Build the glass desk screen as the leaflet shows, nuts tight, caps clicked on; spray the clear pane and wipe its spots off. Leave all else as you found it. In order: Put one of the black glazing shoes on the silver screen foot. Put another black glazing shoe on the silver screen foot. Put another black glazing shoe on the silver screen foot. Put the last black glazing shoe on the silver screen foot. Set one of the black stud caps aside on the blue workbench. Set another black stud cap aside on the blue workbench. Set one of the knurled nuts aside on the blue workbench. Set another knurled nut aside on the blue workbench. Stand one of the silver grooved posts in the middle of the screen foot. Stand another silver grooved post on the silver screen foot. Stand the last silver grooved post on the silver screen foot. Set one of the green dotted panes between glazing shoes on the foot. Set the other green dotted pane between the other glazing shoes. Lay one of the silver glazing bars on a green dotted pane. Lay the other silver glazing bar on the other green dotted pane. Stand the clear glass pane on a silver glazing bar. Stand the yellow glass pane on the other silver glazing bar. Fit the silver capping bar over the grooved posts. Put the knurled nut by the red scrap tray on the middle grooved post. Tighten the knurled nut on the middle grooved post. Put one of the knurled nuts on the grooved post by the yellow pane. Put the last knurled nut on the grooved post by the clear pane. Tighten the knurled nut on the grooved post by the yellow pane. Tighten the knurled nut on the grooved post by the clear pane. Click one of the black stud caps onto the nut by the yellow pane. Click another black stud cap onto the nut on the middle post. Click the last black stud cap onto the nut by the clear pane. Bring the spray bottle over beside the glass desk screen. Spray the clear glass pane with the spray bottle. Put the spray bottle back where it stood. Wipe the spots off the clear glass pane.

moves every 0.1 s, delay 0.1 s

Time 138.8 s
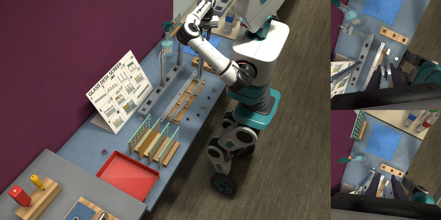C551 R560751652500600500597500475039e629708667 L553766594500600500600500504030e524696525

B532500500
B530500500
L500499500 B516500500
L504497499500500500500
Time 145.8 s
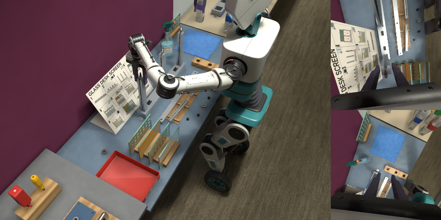C551 R550751658500600500597500475039e620708673 L465778532500600500587500451044e500719466

L501495500
L501488500
L500475500
L500463500
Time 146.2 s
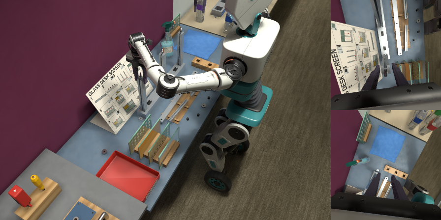C551 R550751658500600500597500475039e620708673 L466776532500600500587500451044e500718466

L500455499
L500456496500500500488
L500475482e506490492
L500498469
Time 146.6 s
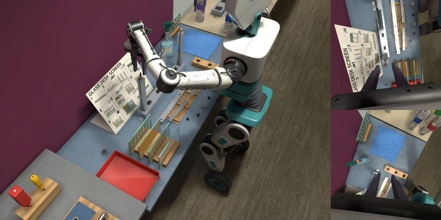C551 R550751658500600500597500475039e620708673 L465756530500600500587500450044e502712467

L500519463
L500532464
L500537465
L500537464
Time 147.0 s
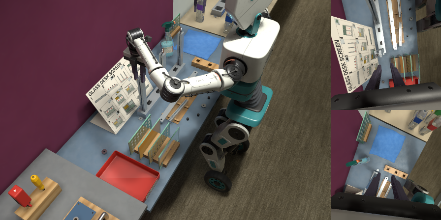C551 R550751658500600500597500475039e620708673 L465766515500600500587500451032e507719453

L500537464
L500537465
L500536465
L499537465
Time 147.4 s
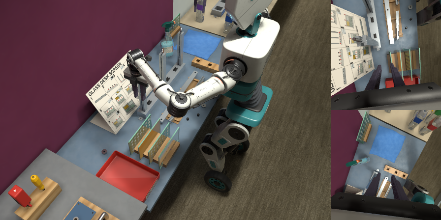C551 R550751658500600500597500475039e620708673 L465782499500600500587500451032e515727441

L500539468
L500541473
L500540483
L500537492
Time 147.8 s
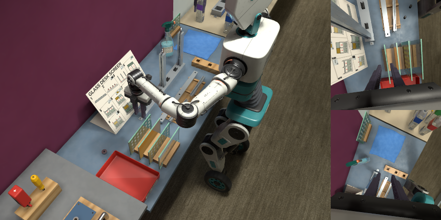C551 R550751658500600500597500475039e620708673 L465799486500600500587500451032e521732435

L500527497
L500516500
L500507501
L500502500
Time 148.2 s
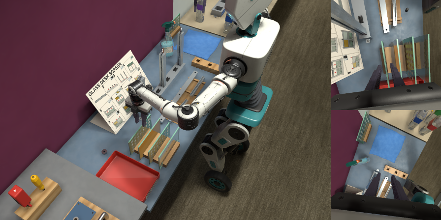C551 R550751658500600500597500475039e620708673 L465809485500600500587500450032e521733435

hold
hold
L500504500
L500511500
L499519500499499500500e496499503
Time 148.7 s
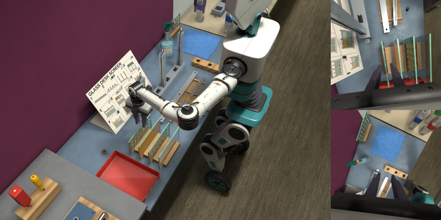C551 R550751658500600500597500475039e620708673 L465811485500600500587500451032e521733435

L499523501e495500503
L500521501e496502502
L500514500e498502501
L499506500e499500500
